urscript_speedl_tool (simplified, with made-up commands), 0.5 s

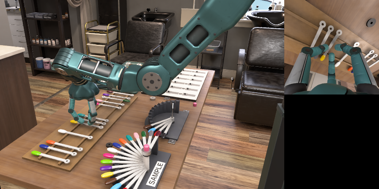R -192 457 793, 1 100 0, -35 1 -94, 21, tips 0 -19 153, 16 9 152, -16 9 152. Base. Camera 1401, 0 42 91, 100 0 0

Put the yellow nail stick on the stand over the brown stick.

speedl(in_tool([0.000, 0.000, 0.007, -0.01, -0.01, 0.00]), a=5)
rq_move(219)
set_thumb([0.000, 0.000, 0.000])
set_index([0.000, 0.000, 0.000])
set_middle([0.000, 0.000, 0.000])
set_base([0.000, 0.000, 0.000])
